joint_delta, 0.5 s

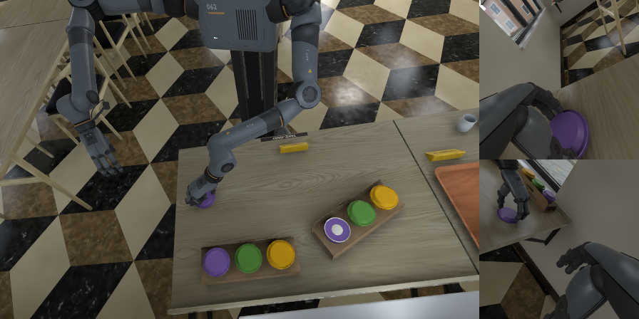R joints 75 85 -95 95 121 -31 -32, 601 -360 147, 0 1 -100, 77 64 0, 88, tips 17 -6 124, 28 99 124, 6 99 125, -17 99 121. L joints 41 20 -52 76 43 -49 1, 622 -33 22, 2 -2 -100, -64 77 -3, 59, tips 17 -9 124, 27 -85 125, 6 -85 124, -13 -40 62. Torso joints 663. Base. Camera 956 296 881, -50 -23 -83, -25 96 -11

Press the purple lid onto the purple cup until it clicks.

R501500500501499500501499t500500500i500500500m500500501r500500500 L492564538589523443509485t501493500i500503500m500504499r500499498 B500500500
